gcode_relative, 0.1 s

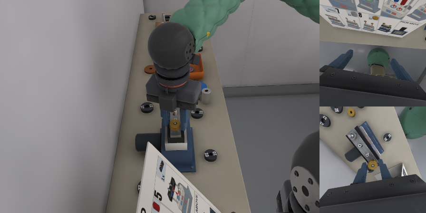R 743 -51 158, 0 0 -100, -98 22 0, 34. L 553 264 233, 0 0 -100, 0 -100 0, 110. Camera 666 402 633, 18 -72 -67, -98 -17 -8

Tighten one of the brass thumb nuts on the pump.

T1 G91 G1 X0.0 Y0.0 Z0.0 A-0.1 B0.0 C12.1 S33.8
